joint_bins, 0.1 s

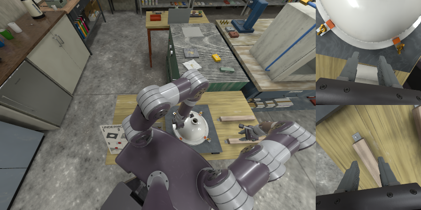R joints 24 84 -14 75 1 34 47, 520 -388 127, 0 1 -100, 95 32 0, 42. L joints -27 32 45 105 1 -3 156, 305 66 159, 0 0 -100, -77 -64 0, 42. Torso joints 934. Base. Head 34 60. Camera -1 36 956, 41 28 -87, 56 -83 0

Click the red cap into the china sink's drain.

128 130 127 127 128 128 128 114 144 136 117 131 133 127 117 114 130 128 128 128 128 128
